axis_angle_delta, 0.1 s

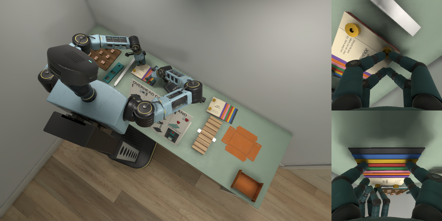R 453 -74 790, 13 57 -82, -98 21 0, 69, tips 18 -42 131, 19 43 131, -19 44 131, -19 -44 131. L 524 30 801, 3 -8 -100, 91 42 0, 4, tips 19 10 128, 19 -10 128, -19 -5 130, -19 5 130. Base. Camera -109 -419 2009, 27 12 -95, 35 -94 -2

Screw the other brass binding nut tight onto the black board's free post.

right position: 0.0 0.0 -0.6; rotation: 0.02 0.93 0.37 0.4; gripper: 7.3; thumb: 0.1 -0.2 0.0; index: 0.0 0.2 0.0; middle: 0.0 0.0 0.0; ring: 0.0 0.0 0.0
left position: -1.1 -0.1 -0.5; rotation: 0.00 0.00 -1.00 38.0; gripper: 0.0; thumb: 0.0 -2.4 -1.5; index: 0.0 3.6 -2.7; middle: 0.0 3.7 -3.3; ring: 0.0 -3.8 -3.3
base: 0.0 0.0 0.0
